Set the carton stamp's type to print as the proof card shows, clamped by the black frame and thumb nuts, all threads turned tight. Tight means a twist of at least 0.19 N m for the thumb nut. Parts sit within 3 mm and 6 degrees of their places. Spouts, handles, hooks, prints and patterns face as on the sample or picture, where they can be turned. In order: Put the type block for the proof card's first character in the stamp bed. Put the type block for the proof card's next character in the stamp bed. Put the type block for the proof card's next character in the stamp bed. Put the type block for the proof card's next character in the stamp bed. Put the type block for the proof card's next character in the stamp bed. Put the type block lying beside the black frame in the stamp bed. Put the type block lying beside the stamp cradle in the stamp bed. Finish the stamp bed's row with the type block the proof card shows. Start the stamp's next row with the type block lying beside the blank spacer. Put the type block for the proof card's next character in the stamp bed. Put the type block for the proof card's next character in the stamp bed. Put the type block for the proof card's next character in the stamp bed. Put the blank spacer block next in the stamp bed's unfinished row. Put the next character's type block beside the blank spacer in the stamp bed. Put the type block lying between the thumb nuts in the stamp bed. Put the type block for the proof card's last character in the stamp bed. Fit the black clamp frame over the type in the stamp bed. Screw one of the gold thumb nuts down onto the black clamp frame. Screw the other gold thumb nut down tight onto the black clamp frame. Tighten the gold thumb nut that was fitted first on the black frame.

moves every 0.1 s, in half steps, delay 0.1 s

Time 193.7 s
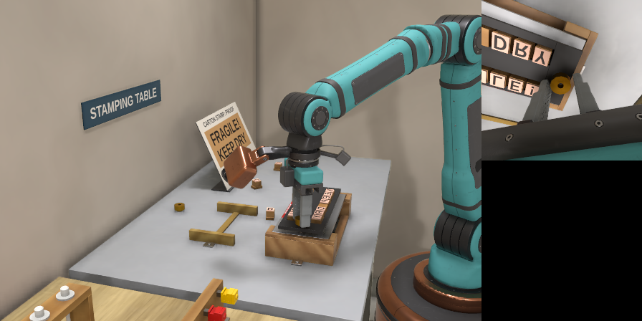C517 R530612502500600500533500406034

R501498503498358499500
R501498503498358499500
R501498503498358499500
R502496501500358500500
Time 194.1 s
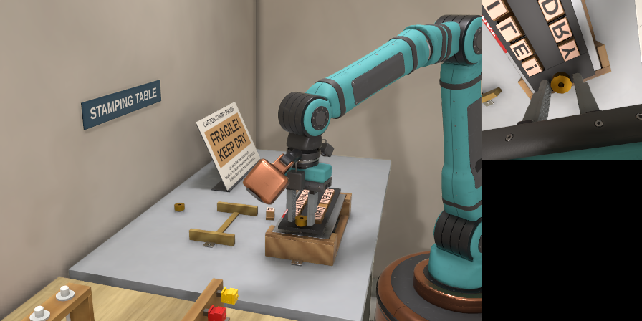C517 R530612502500600500591500459034

R502496501500358500500
R502496501500358500500
R502496501500358500500
R502498501500358500500
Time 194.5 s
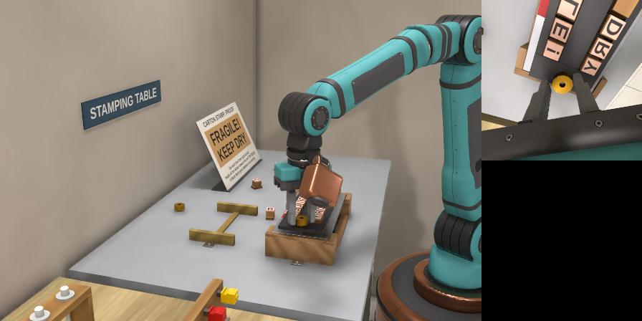C517 R530612502500600500593500537034

R504498502500358500500
R503498504500364500485
R501496503500402500500
R500496500500454500500
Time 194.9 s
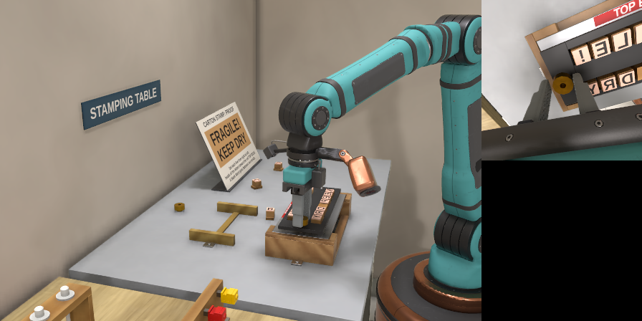C517 R530612502499600500537500593028

R500496500500526500500
R500496500500584500500
R500496500500622500500
R500496500500638500500
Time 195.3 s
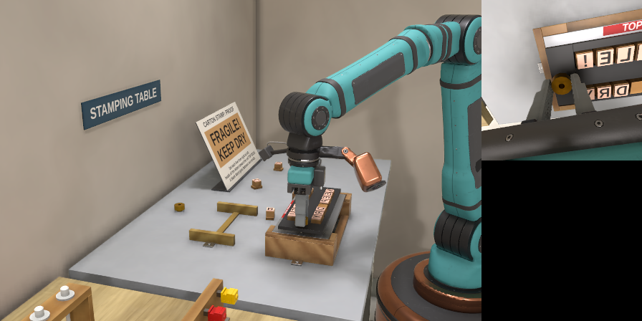C517 R530612502500600500534500594027

R500496500500644500500
R500496500500644500500
R500496500498644499500
R500496500498644499500
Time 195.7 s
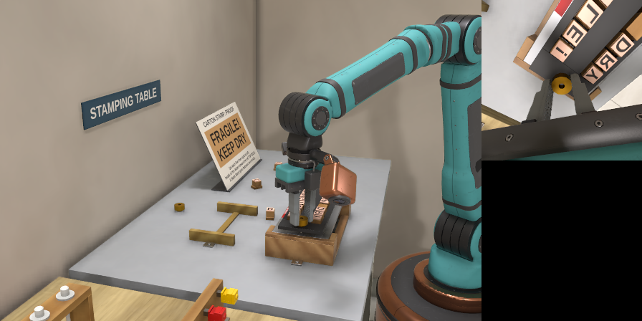C517 R530612502500600500590500543027

R500496500498646499500
R502496501500640500500
R502496501500616500500
R502496501500586500500
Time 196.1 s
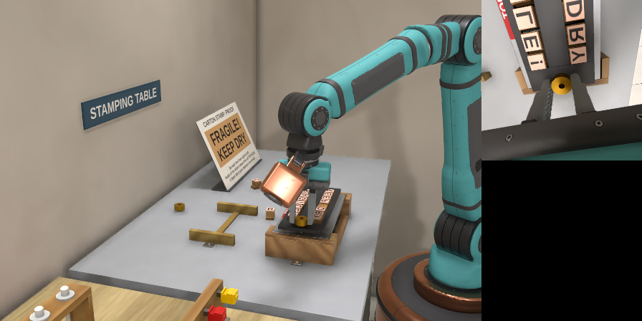C517 R530612502500600500594500465027

R502496501500564500500
R500496500500554500500
R500496500500550500500
R500496500500552500500
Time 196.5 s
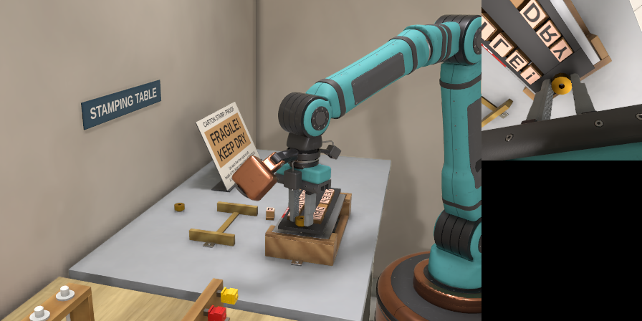C517 R530612502500600500570500429027

R500496500500578500500
R500496500500606500500
R502496501499630502500
R502496501499640502500
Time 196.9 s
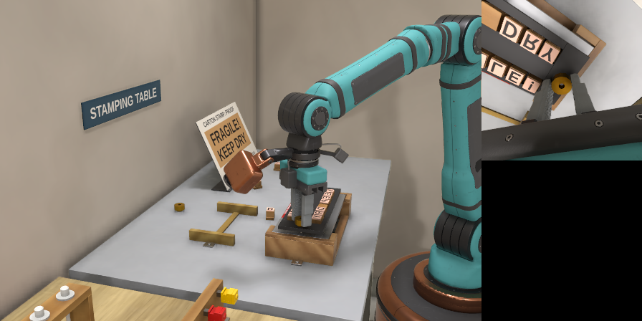C517 R530612502500600500536500407027

R502496501499642502500
R502496501500644500500
R500494500500642500500
R500494500500642500500
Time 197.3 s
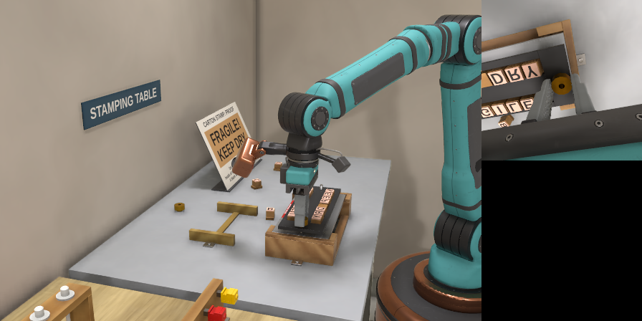C517 R530612502500600500459500409027

R500494500500642500500
R500494500500642500500
R500494500500644500500
R500494500499644502500
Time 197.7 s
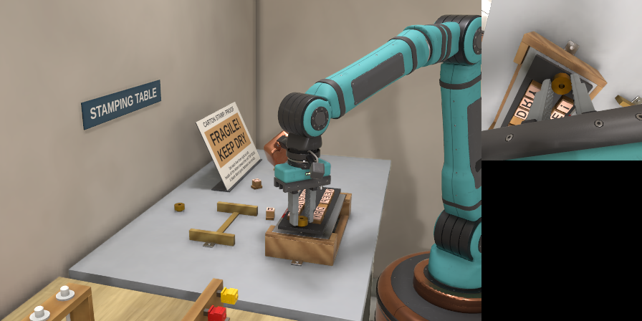C517 R530612502500600500406500467027

R500494500499642502500
R500494500500634500500
R500494500499598502500
hold
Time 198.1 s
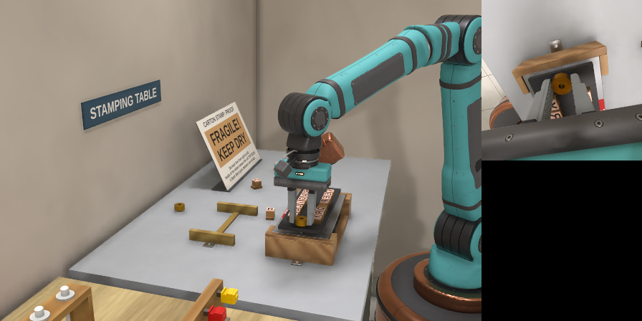C517 R530613502500600500411500545027

hold
hold
hold
hold
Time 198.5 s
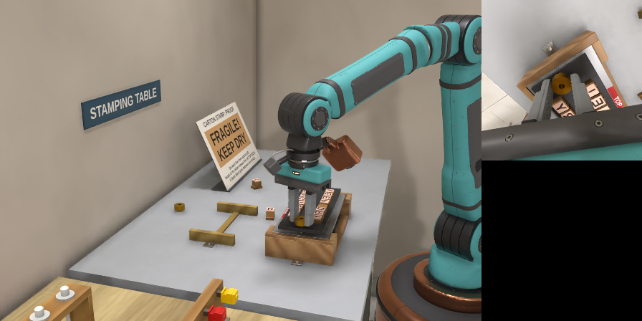C517 R530613502500600500424500565027

R502496501500500500500
hold
hold
hold
R502496501500500500500
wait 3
R502496501500500500510
R502496501500500500506
hold
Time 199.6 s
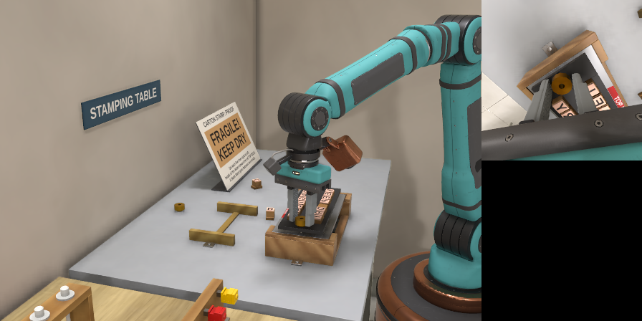C517 R530612502500600500424500565037

hold
R501494503
R500476504
R493452508499494502500
R476428523499478502500
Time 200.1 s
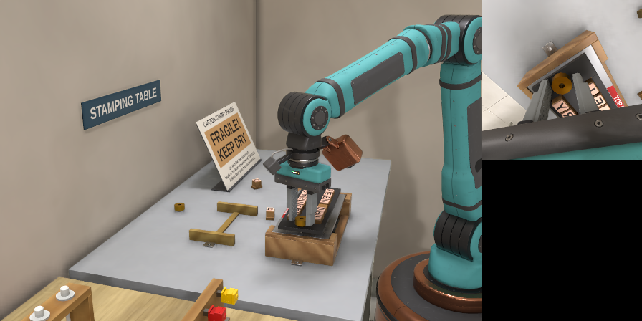C517 R530612502500600500424500565033

R456420542499458502513
R435434560500426500500
R423458574500400500500
R416482577500382500500
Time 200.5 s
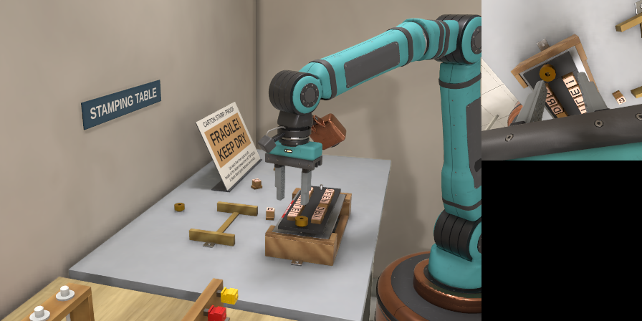C517 R524600507500600500413500549046

R415492581501374503500
R415498581501372503500
R416498582501372503500
R417502580501372503500
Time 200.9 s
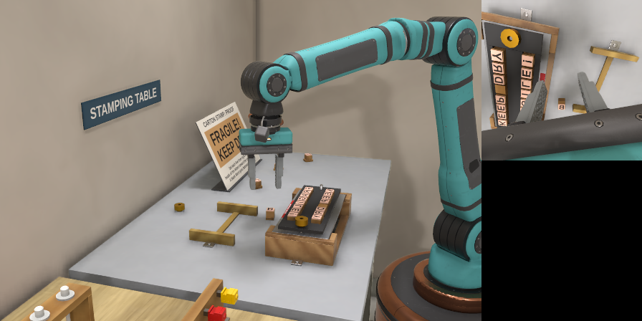C517 R510598519500600500402500482046

R415504579501372503500
R415506579501372503500
R415508581501372503500
R415512581501372503500
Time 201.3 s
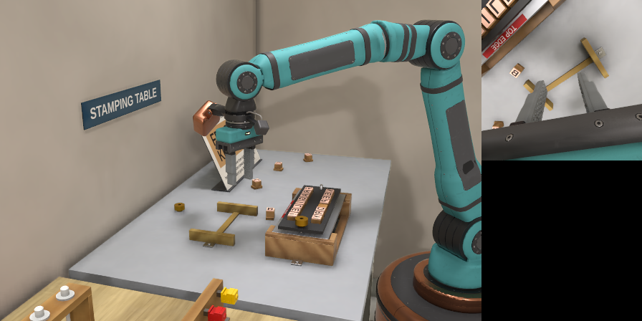C517 R496599532500600500439500421046

R415514579499372502500
R416518577499372502500
R418522578499370502500
R419526577501370503500
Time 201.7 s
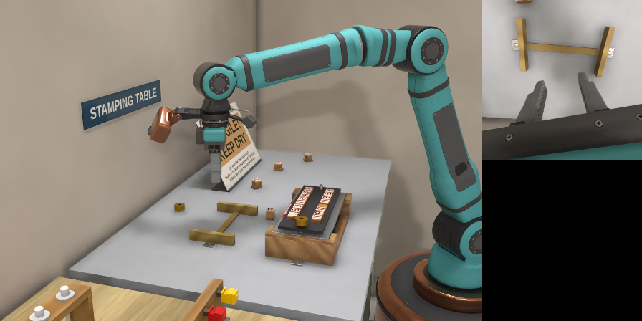C517 R482602545500600500507500400046

R422532576501372503500
R420540575501376503500
R424548572500386500500
R432556565500412500500
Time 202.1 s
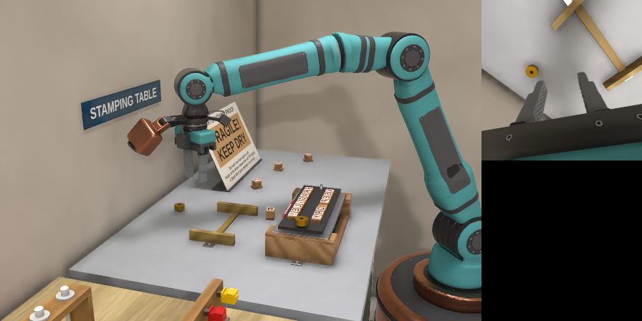C517 R468607557500600500572500430046

R445558554500440500500
R464550537499468502500
R479538522
hold
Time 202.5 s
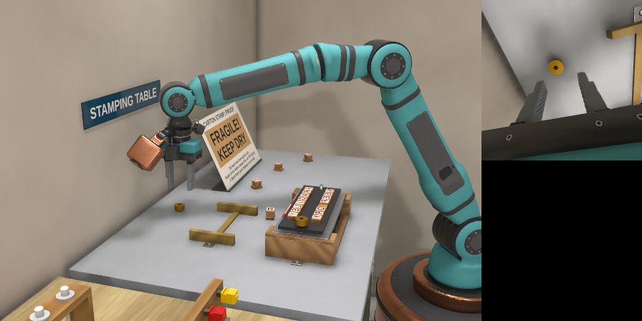C517 R458616566500600499594500466046

R498510504500498500500
hold
hold
hold
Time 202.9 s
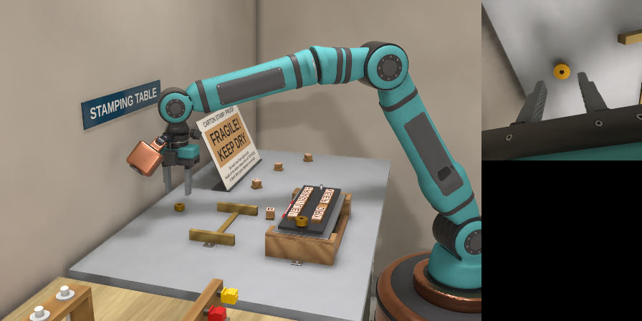C517 R457620567500600499595500468046

R502498501
R502514501
R504530502
R504546502
R504550502
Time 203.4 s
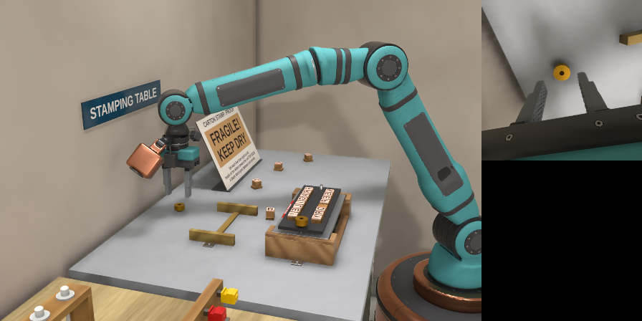C517 R457622567500600499595500468046

R501540503
R502524501
hold
R502500501
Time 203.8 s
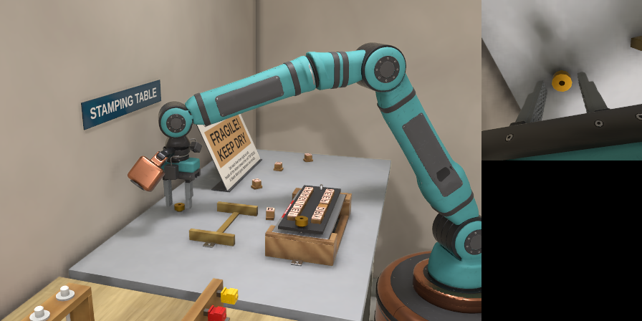C517 R457629567500600499595500468046

hold
R501498503502500501473
hold
hold
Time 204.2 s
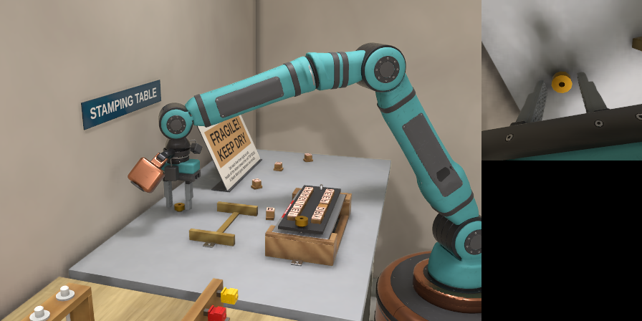C517 R457630567500600499595500468036

hold
hold
R502496501498500499493
hold
hold
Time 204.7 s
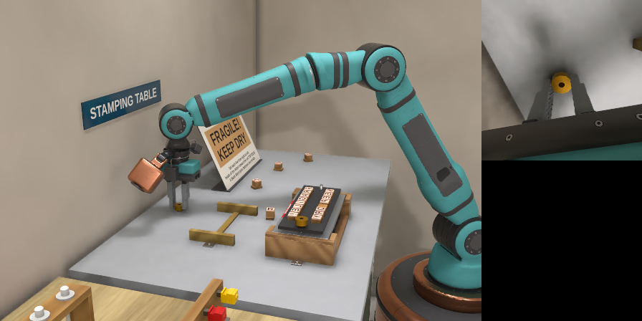C517 R457630567500600500595500468026

hold
R504478500
R512454500500498500500
R536418497502486501500
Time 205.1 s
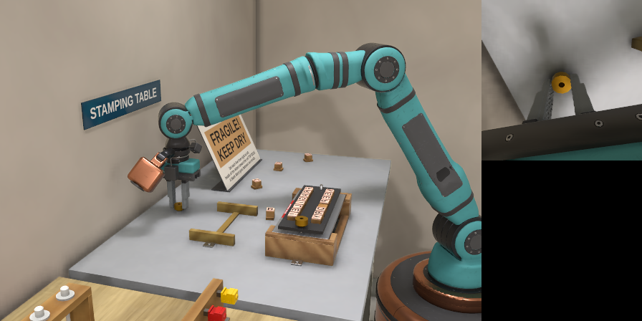C517 R457628567500600499595500468026

R565392494502468501500
R595382493499440502500
R618386492500416500500
R635400492500402500500
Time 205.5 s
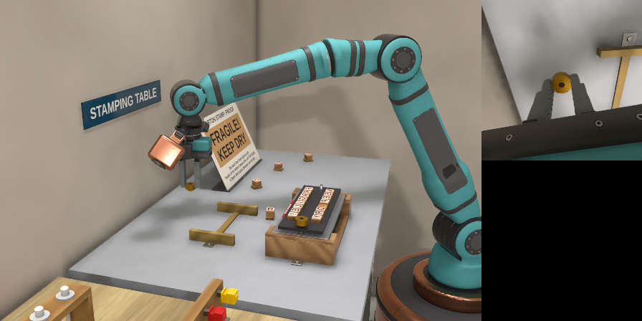C517 R468612566499600500599501489026

R645416489501394498500
R655432487501392498500
R663446487501390498500
R667460487501390498500
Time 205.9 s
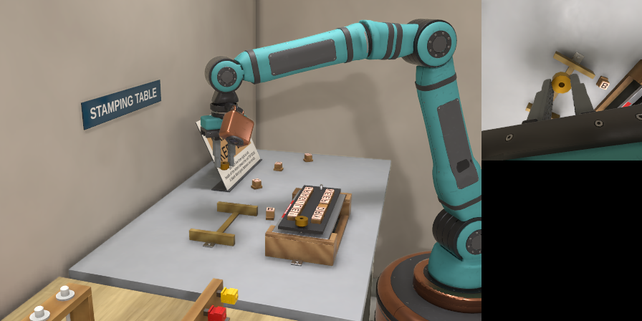C517 R491599564499600500589501546026

R670472486501390498500
R670482486501390498500
R670490486501392498500
R665496486499398497500
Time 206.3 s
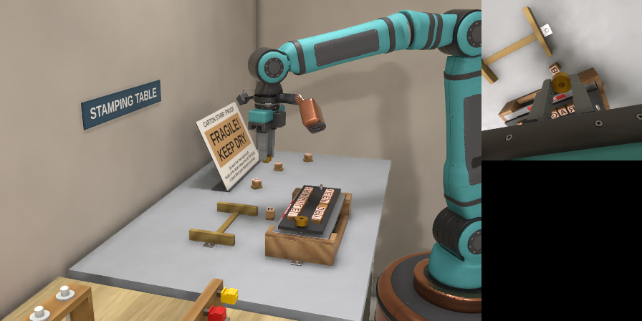C517 R518594562499600500545500590026

R657500488499408497500
R637510488501430498500
R614518492501454498500
R577524492501476498500
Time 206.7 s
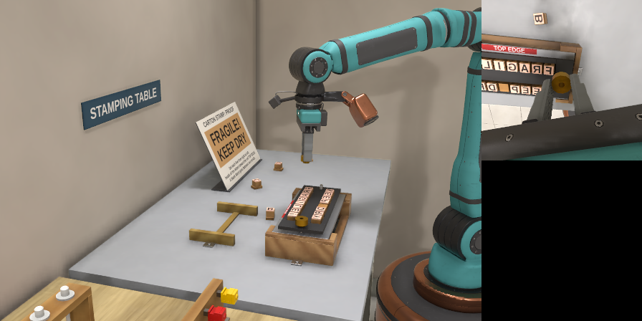C517 R543595560499600500497500600026

R545526497
R522518498
hold
hold
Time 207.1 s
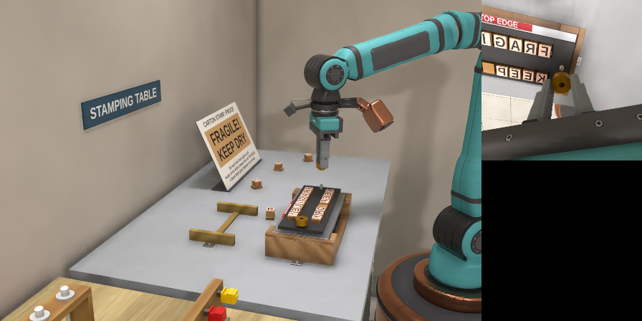C517 R550599559500600500490500600026

hold
hold
R500510500
R500524500
R500536500
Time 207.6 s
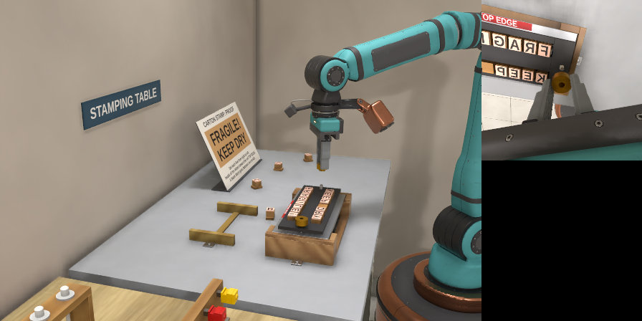C517 R550600559500600500490500600026

R502540501
R502536501
R502530501
R502524501
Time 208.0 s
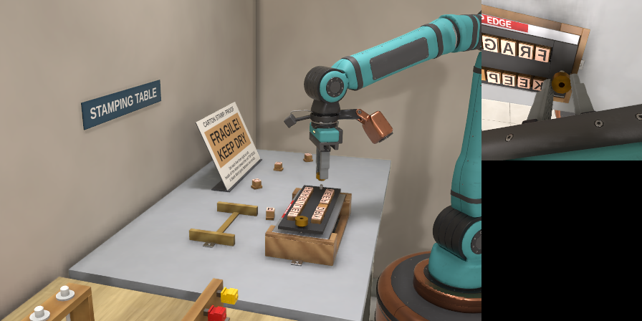C517 R550607559500600500490500600026

R502520501
R502516501
R502510501
R500508500
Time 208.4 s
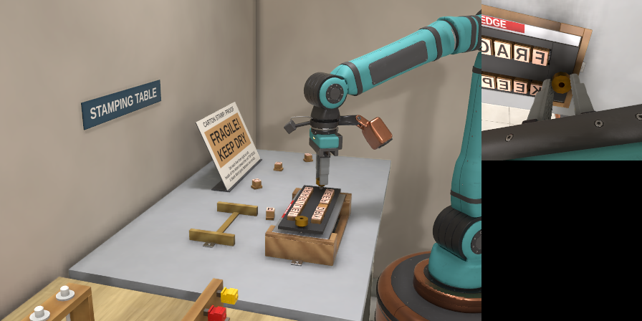C517 R550610559500600500490500600026

R500504500499508502500
R500504500499546502500
R500504500499590502500
R500504500497624501500
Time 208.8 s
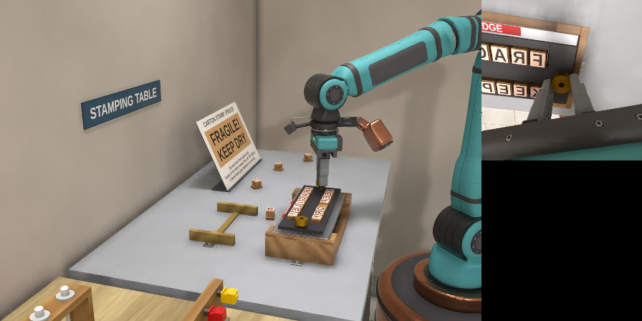C517 R550611559500600500503500600026

R500504500497640501500
R500504500499644502500
R500504500499646502500
R500504500499646502500
